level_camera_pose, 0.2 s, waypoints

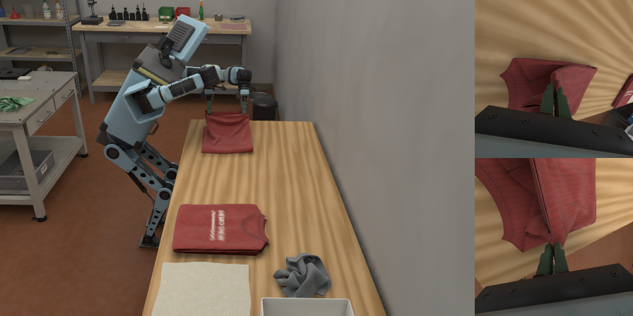R -141 912 2133, 1 88 -47, 3 -47 -88, 6. L 60 912 2139, 2 88 -47, 3 -47 -88, 5. Base. Camera 1041, 1 49 87, 100 -2 0
R465728783501588453503453412006 L515728785502588453503453412005 B500500500

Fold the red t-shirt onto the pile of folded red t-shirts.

R465732786501587450503450413007 L515732787502586450503450414000
